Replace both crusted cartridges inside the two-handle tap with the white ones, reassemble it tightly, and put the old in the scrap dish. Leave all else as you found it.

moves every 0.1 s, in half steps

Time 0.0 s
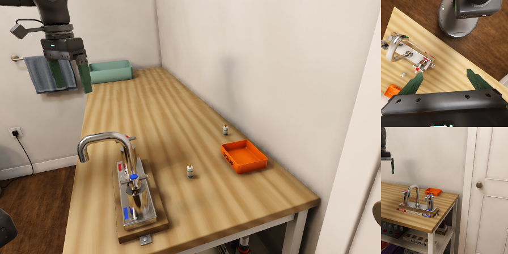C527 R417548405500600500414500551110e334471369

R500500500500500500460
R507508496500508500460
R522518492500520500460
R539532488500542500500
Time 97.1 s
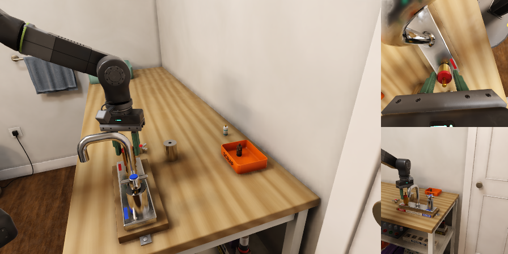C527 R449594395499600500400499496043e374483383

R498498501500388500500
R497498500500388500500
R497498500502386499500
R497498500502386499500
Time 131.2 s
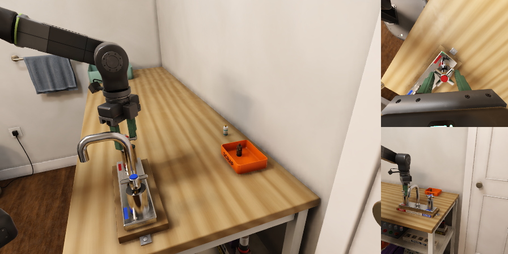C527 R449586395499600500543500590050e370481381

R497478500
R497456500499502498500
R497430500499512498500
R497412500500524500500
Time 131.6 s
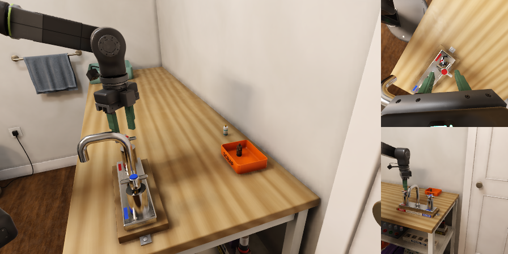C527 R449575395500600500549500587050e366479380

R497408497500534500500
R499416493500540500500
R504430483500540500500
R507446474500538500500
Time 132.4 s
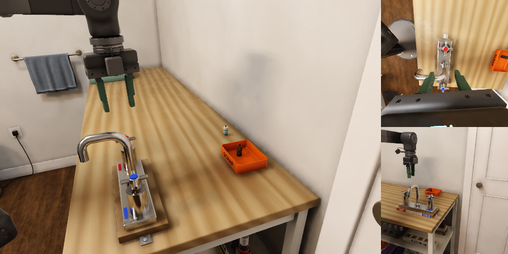C527 R454554381500600500591500542050e363477374

R528518417500562500500
R530524410500568500500
R526528416499562498500
R523530427499554498500
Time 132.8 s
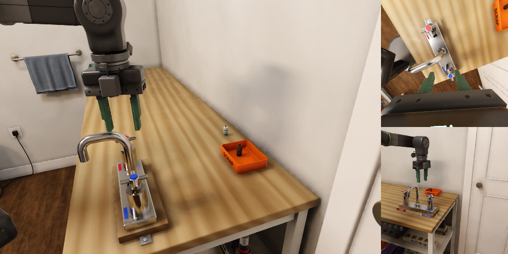C527 R460560363500600500600500496050e370480369

R518534441499546498500
R515540449500540500500
R512550461500534500500
R507558471500530500500
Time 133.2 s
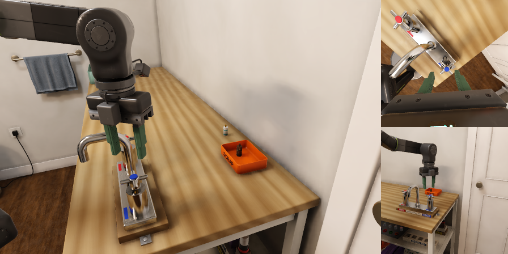C527 R464570352500600501595501467050e376483366

R503554485499524498500
R501542492499516498500
R499522498
R498506501500502500500
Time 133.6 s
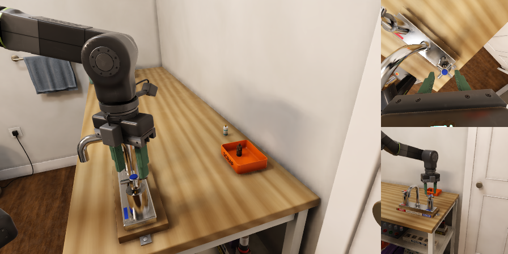C527 R465578351500600500591500458050e380484365

hold
hold
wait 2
R497516500500502500500
R499532498500504500500
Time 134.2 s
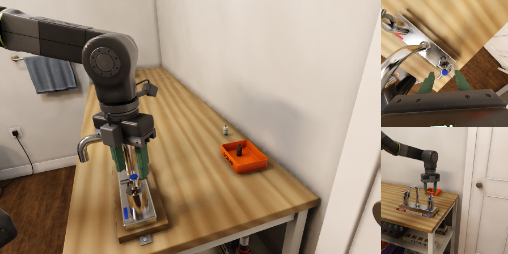C527 R465579351500600500590500457050e380485365

R500538500
R498532501
R496518501
R497504500
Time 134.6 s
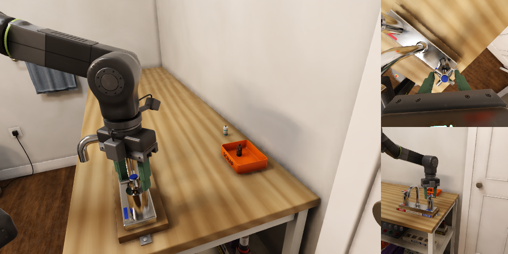C527 R465586351500600500590500456050e383486365

hold
R498498501500500500460
R498500501500500500460
R497500500500500500460
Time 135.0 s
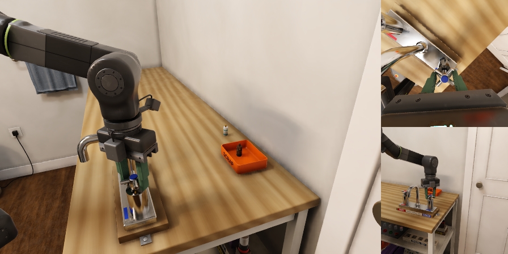C527 R465586351500600500590500456034e383486365

R497498500500500500461
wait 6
R497488500
R497476500
R497458500
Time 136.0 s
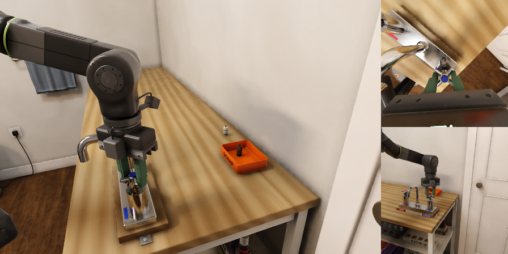C527 R465584351500600500590500456032e382486365

R500454503
R505456506
R510466512
R519486520
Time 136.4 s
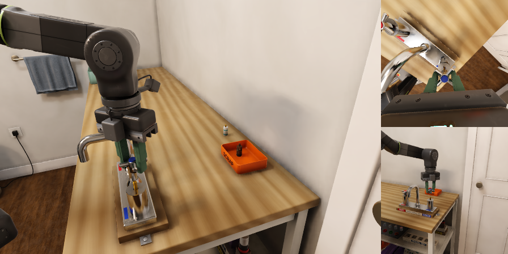C527 R466575352500600500590500456032e380485365

R529504528
R538524536
R543540542
R547552547
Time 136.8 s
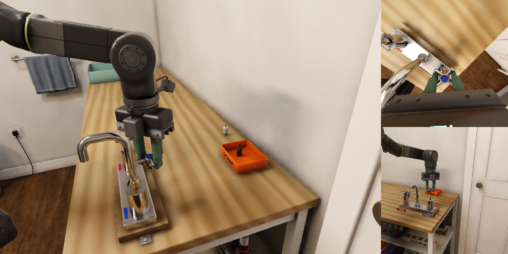C527 R474580360499600500590501456032e388490369

R549558550
R545560545500500497500
R539562541
R531562531
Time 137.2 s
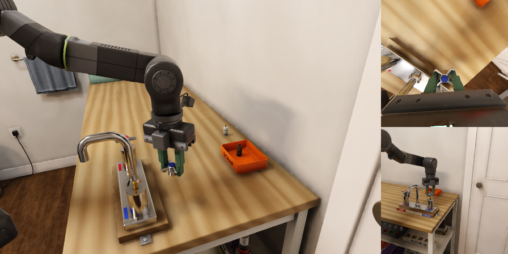C527 R484593370500600500590500456032e399499374

R522560523
R513550513
R505538506
R498520501
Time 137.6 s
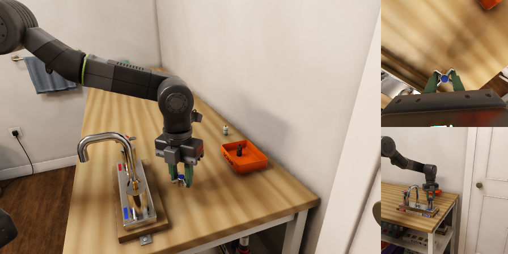C527 R488605373500600500590500456032e405505376

R497504500
hold
hold
R499512498
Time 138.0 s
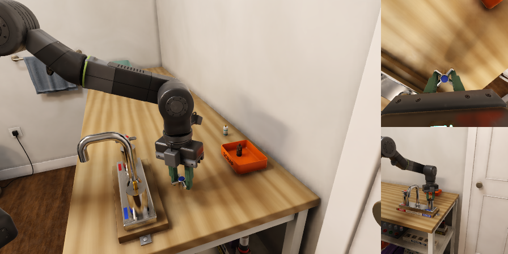C527 R488606373500600500590500456032e405505376

R499526498
R497528500
R497518500
R497508500
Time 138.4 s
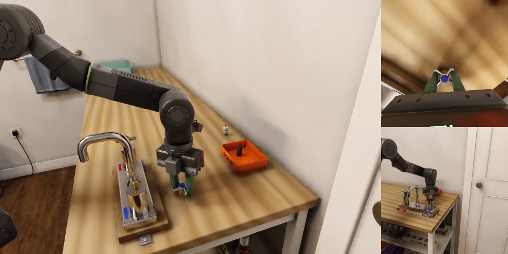C527 R488612373500600500590500456032e407508377

hold
hold
R497498500500500500518
hold
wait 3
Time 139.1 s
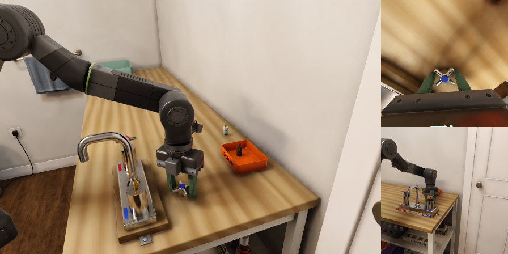C527 R488612373500600500590500456050e407508377

hold
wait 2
R497478500
R497458500500500500506
R495442497500504500500
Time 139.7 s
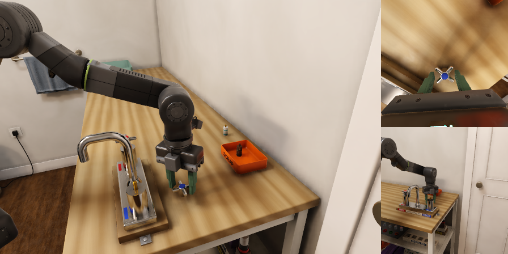C527 R488608373500600500590500456050e405506377

R492436494500506500500
R484436484500510500500
R472442476500514500500
R461444465500520500500
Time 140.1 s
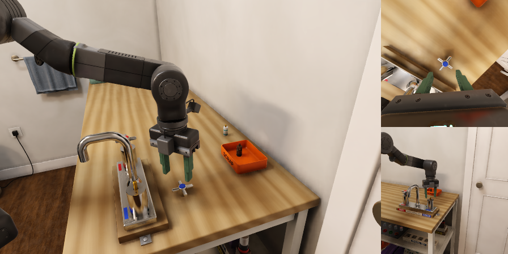C527 R485595370500600500586500449056e399500374

R451444457500524500500
R444448448500526500500
R441454445500526500500
R445466449500522500500
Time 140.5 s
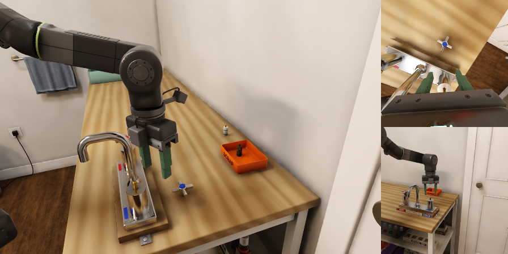C527 R474584359500600500575500434056e388490369

R453480459500516500500
R463498468498512501500
R472514476498510501500
R483532486500506500500
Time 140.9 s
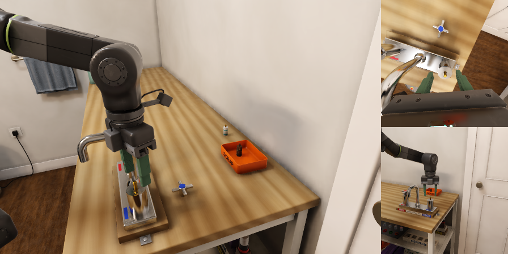C527 R466583352500600500568500427056e382486366

R491542492500504500500
R496544498
R497536500
R498518501
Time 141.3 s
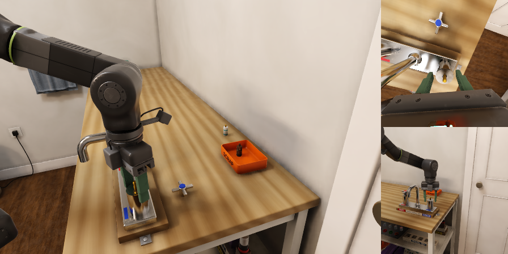C527 R465592351500600500566500425056e385488365

R497504500
hold
R497498500500500500482
R498498501
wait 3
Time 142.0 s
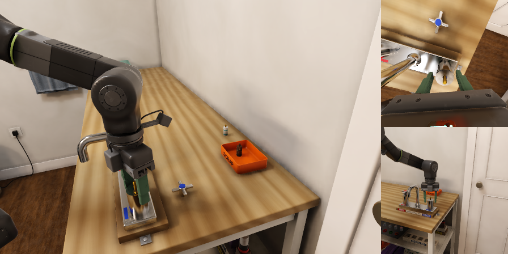C527 R465593351500600500567500425056e385488365

hold
hold
hold
hold
hold
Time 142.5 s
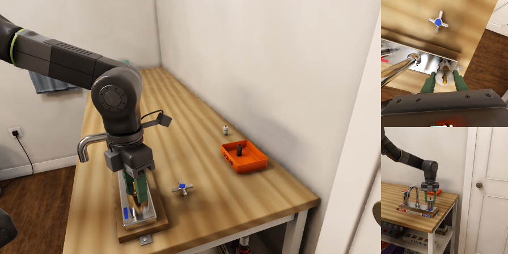C527 R465593351500600500567500425042e385488365

R497478500
R497454500
R497426500
R498410501
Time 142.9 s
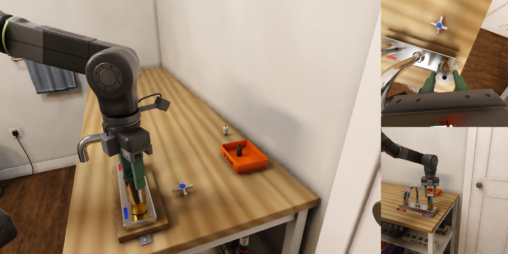C527 R465581351500600500567500425042e382486365

R498406501
R500414503
R502436512
R506464526
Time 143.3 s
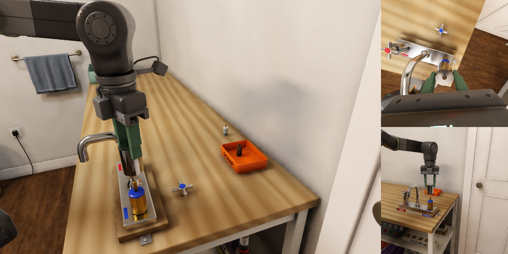C527 R465565353500600500566500425042e377483365

R510492544
R516514557
R519534570
R521548579
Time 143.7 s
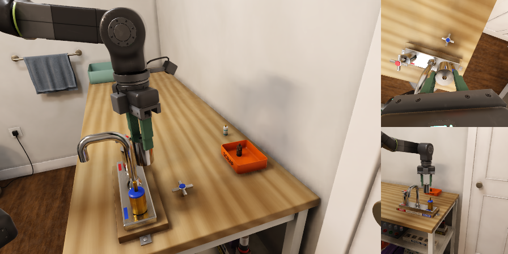C527 R469570366500600500567500425042e380485370

R522556583
R522558583
R522558583
R522556583
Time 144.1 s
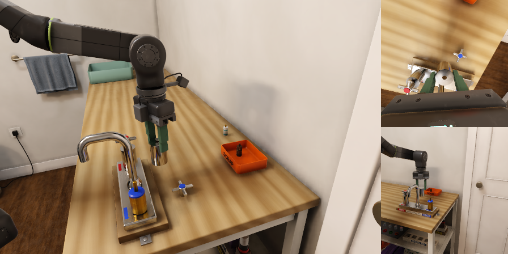C527 R474583384500600499567500425042e387490378

R521556579
R519556570
R514548551
R507534530
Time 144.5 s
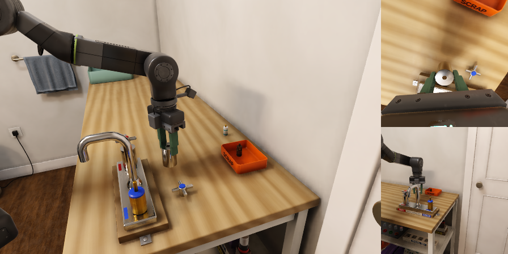C527 R478595398500600499567500425042e394497386

R502516512
R498504504
R497498500
hold
R497500500
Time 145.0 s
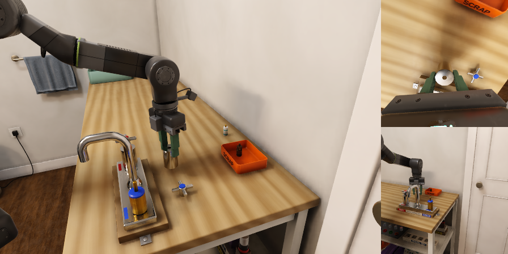C527 R479596399500600500567500425042e395499387

R497512500
R497526500
R499528498
R499518498
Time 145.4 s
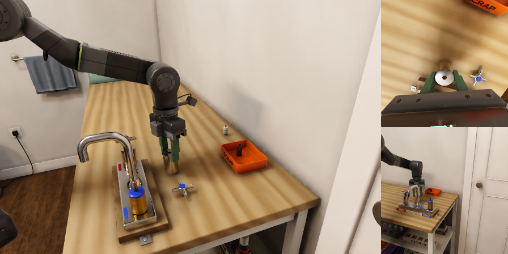C527 R479601399500600500567500425042e397500388

R497506500
R497500500
hold
hold
R497498500500502500514
